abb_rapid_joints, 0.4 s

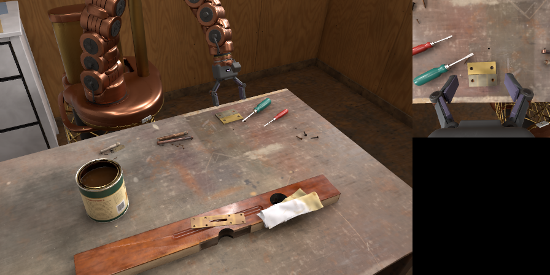R joints -45 5 -18 28 20 13 46, 411 357 61, 43 0 -90, 0 -100 0, 91. Torso joints 531. Camera 1262 -137 697, -70 33 -63, 43 91 1
MoveAbsJ [-45.3,5.3,-18.0,27.6,20.4,12.6,45.7], vmax, fine, tool0;
g_MoveTo 91.2;
Set_torso [531.2];

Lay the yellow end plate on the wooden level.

MoveAbsJ [-44.9,5.7,-17.8,27.7,20.4,12.1,45.4], vmax, fine, tool0;
